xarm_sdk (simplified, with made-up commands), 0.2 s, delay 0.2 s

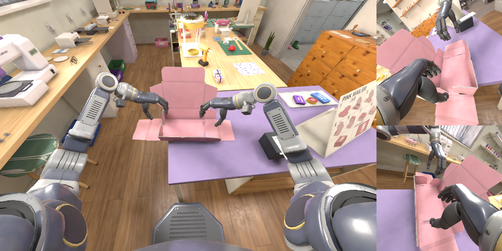R 485 -109 944, -8 32 -95, 54 81 22, 62, tips 15 8 124, 21 86 125, 4 86 125, -12 86 122, -27 87 109. L 536 130 932, -6 -22 -97, -36 92 -18, 60, tips 15 -9 124, 21 -84 125, 4 -84 125, -13 -85 122, -28 -87 109. Base. Head -2 51. Camera 110 -2 1375, 62 -2 -78, -3 -100 0
right.set_servo_cartesian([484.8, -108.6, 943.9, 166.7, -13.7, 149.5])
right.set_gripper_position(552)
right.move_thumb(15.4, 8.5, 123.9)
right.move_index(20.5, 85.9, 125.1)
right.move_middle(4.1, 85.7, 125.2)
right.move_ring(-12.2, 85.9, 121.6)
right.move_little(-27.2, 87.3, 109.3)
left.set_servo_cartesian([536.2, 130.5, 931.8, -169.4, -7.6, -160.2])
left.set_gripper_position(533)
left.move_thumb(15.1, -8.8, 124.2)
left.move_index(21.0, -84.1, 125.2)
left.move_middle(4.0, -84.0, 125.3)
left.move_ring(-12.9, -84.6, 121.7)
left.move_little(-27.6, -86.9, 109.2)
base.move(0.0, 0.0, 0.0)
head.move(-1.6, 51.3)

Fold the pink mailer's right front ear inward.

right.set_servo_cartesian([459.6, -132.6, 946.7, 164.5, -24.3, 139.6])
right.set_gripper_position(530)
right.move_thumb(15.4, 9.5, 123.9)
right.move_index(20.6, 85.6, 125.1)
right.move_middle(4.1, 84.3, 125.2)
right.move_ring(-12.2, 85.6, 121.6)
right.move_little(-27.0, 87.2, 109.5)
left.set_servo_cartesian([540.8, 102.3, 926.4, -173.4, -0.7, -168.0])
left.set_gripper_position(537)
left.move_thumb(15.2, -9.1, 124.2)
left.move_index(21.0, -84.2, 125.1)
left.move_middle(4.0, -84.1, 125.3)
left.move_ring(-12.8, -84.8, 121.7)
left.move_little(-27.5, -86.9, 109.2)
base.move(0.0, 0.1, 0.0)
